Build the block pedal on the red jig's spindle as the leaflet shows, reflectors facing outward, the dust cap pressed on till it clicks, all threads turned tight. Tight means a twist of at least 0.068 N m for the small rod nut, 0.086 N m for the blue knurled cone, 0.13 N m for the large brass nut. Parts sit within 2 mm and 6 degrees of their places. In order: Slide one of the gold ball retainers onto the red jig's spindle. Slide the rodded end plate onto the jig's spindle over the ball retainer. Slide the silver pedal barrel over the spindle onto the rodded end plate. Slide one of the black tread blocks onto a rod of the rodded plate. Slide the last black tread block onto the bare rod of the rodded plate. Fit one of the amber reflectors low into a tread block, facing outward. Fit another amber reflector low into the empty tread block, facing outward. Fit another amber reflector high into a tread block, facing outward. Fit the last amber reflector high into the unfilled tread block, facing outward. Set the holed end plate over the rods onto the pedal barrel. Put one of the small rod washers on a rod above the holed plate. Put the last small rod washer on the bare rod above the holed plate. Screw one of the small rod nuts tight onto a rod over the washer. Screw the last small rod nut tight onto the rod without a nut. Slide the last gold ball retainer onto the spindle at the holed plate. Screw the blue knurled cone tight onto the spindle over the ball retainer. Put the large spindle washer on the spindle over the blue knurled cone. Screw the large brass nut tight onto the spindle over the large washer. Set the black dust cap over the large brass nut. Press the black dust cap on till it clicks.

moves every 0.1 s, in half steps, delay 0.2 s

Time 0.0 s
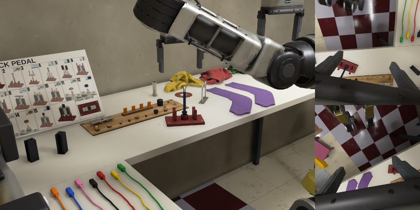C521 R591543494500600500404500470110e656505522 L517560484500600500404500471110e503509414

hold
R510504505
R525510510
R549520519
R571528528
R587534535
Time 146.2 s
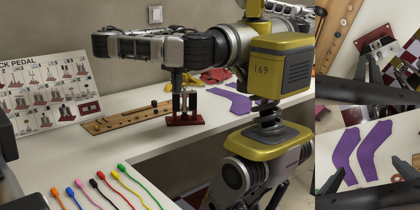C521 R596575595500600500418500443110e666539591 L517597546500600500576500435009e460543502

L500500500500474500510
L500500500500446500507
L500500500500420500500
L500500500500398500500
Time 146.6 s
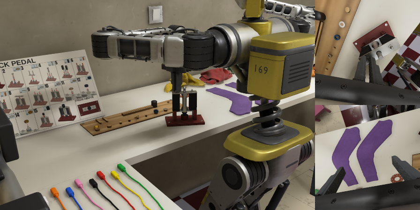C521 R596575595500600500418500443110e666539591 L517597546500600500583500444019e460543502

L500500500500388500500e500498500
L500500500500386500500
L500500500500384500500
L500500500500384500500e499498498
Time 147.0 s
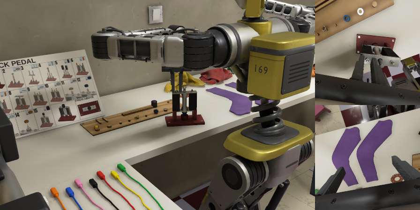C521 R596575595500600500418500443110e666539591 L517597546500600500598500517016e460543502

L500500500500386500500
L502500499500386500500
L500500500500386500500e500498500
L500500500498386501500
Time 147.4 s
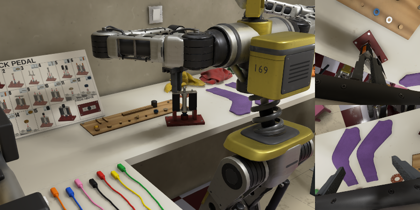C521 R596575595500600500418500443110e666539591 L517597546500600500550500587016e460543502

L500500500498386501500
L500500500500386500500e499496498
L500500500500384500500
L500500500500384500500
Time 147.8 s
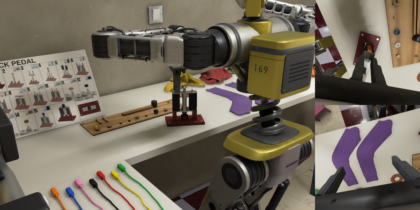C521 R596575595500600500418500442110e666539591 L517597546500600500466500594016e460542502

L500500500500386500500
L500500500500386500500e500496500
L500500500500386500500
L500500500500386500500
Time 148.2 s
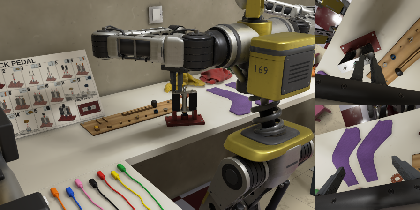C521 R596575595500600500418500443110e666539591 L517597546500600500406500534016e460542502

L499500498500386500500e503498501
L500500500500386500500
L500500500500386500500
Re500502500 L500500500500388500500e500494500
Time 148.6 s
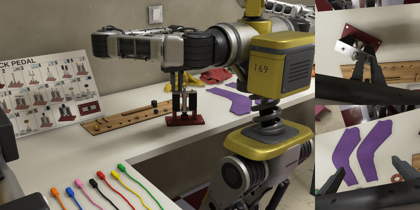C521 R596575595500600500418500442110e666539591 L517597546500600500413500450016e460542502

L500500500500408500500
L500500500500440500484
L500500500500490500500
L500500500500538500500
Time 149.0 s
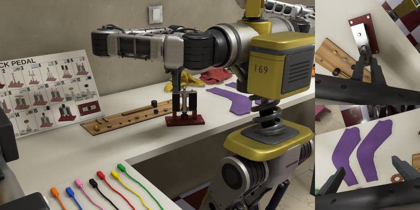C521 R596575595500600500418500443110e666539591 L517597546500600500470500405016e460541502

L500500500500578500500
L500500500500604500500
L500500500500614500500e500500500
L500500500500614500500
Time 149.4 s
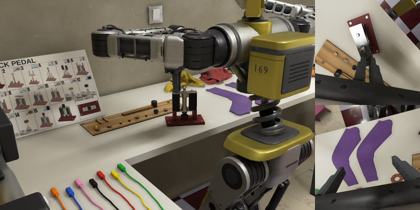C521 R596575595500600500418500443110e666539591 L517597546500600500438500422009e460542502

L500500500500614500500
L500500500500614500500
L500500500500614500500e500498500
L500500500500614500500
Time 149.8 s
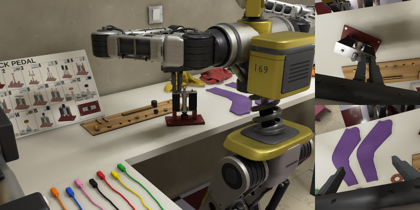C521 R596575595500600500418500442110e666539591 L517597546500600500400500497009e460543502

L500500500500614500500
L500500500500616500500
L500500500500616500500e502498499
L502500499500614500500
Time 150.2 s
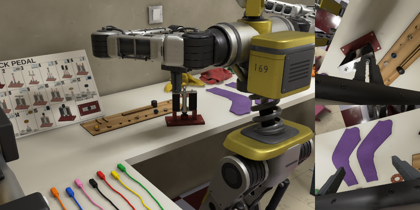C521 R596575595500600500418500443110e666538591 L517597546500600500433500575009e460543502

L502500499500614500500
L500500500500614500500
L500500500500614500500e500498500
L500500500500614500500
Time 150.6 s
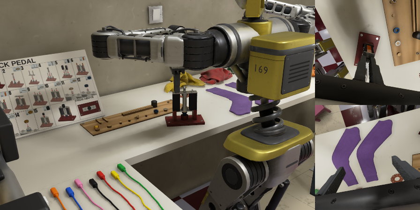C521 R596575595500600500418500443110e666539591 L517598546500600500515500599009e460543502

L500500500500616500500
L500500500500616500500
L500500500500614500500e499494498
L500500500500614500500
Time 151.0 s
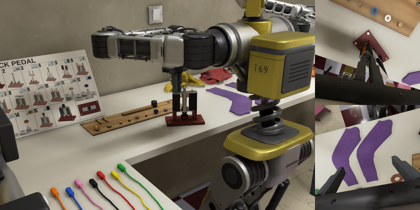C521 R596575595500600500418500442110e666539591 L517598546500600500585500552009e460543502

L500500500500614500500
L500500500500610500500
L500500500500590500500
L500500500500566500500
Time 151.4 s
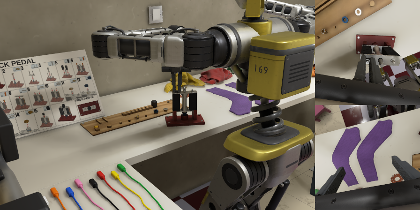C521 R596575595500600500418500443110e666539591 L517598546500600500595500469009e460543502

L500500500500536500500
hold
hold
L500500500500476500510
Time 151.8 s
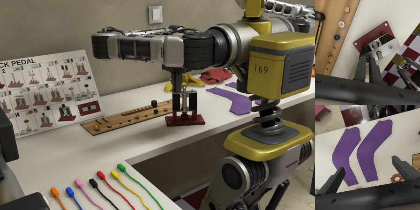C521 R596575595500600500418500443110e666539591 L517598546500600500575500434009e460543502

L500500500500450500507
L500500500500422500500e499492498
L500500500500402500500
L500500500500392500500
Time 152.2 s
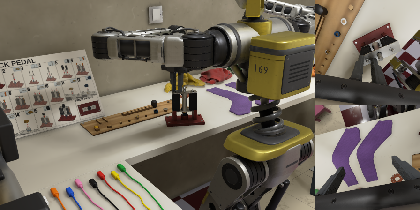C521 R596575595500600500418500443110e666539591 L517598546500600500589500455016e460543502

L500500500500390500500
L500500500500390500500
L500500500500390500500e499494498
L500500500500390500500
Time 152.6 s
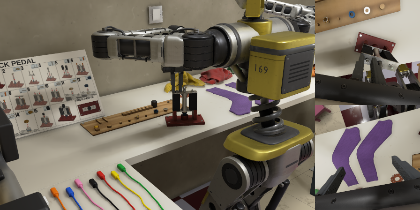C521 R596575595500600500418500442110e666539591 L517598546500600500597500524016e460543502

L500500500500394500500
L500500500498414501500
L500500500498438501484
L500500500500466500500
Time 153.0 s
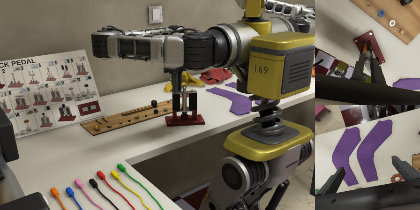C521 R596575595500600500418500443110e666539591 L517598546500600500541500591016e460543502

hold
hold
L500500500500504500500
L500500500500524500500
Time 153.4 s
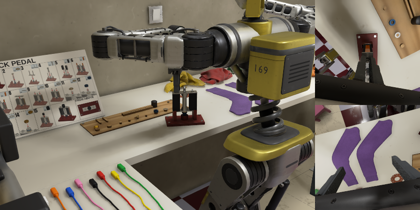C521 R596575595500600500418500443110e666539591 L517598546500600500520500598009e460543502

L500500500500548500500
L500500500500574500500e500498500
L500500500500596500500
L500500500500604500500
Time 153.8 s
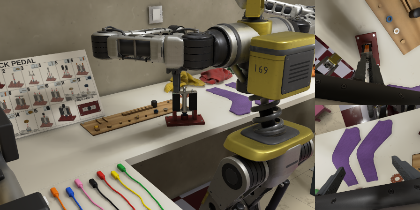C521 R596575595500600500418500443110e666539591 L517598546500600500544500590009e460543502

L500500500500602500500
L500500500500586500500e499494498
L499500498500564500500
L500500500500542500500
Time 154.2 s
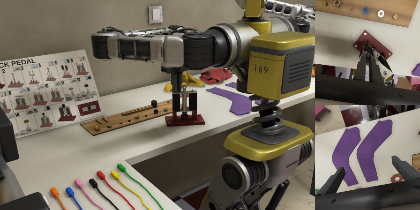C521 R596575595500600500418500442110e666539591 L517598546500600500593500536010e460543502

L500500500500526500500
L500500500500512500500
hold
hold
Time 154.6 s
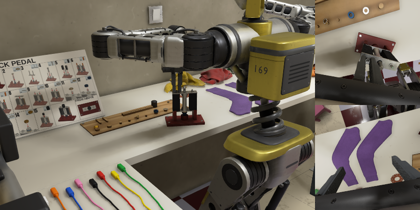C521 R596575595500600500418500443110e666539591 L517598546500600500600500508010e460543502

L500500500500500500510
L500500500500500500506
hold
hold
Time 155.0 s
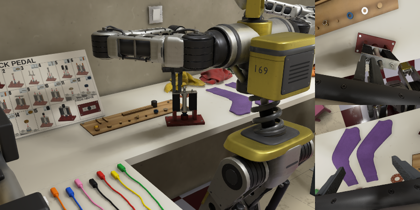C521 R596575595500600500418500443110e666539591 L517598546500600500600500508018e460543502

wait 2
L500486500
L500474500
L500474500
L499478504500496500500
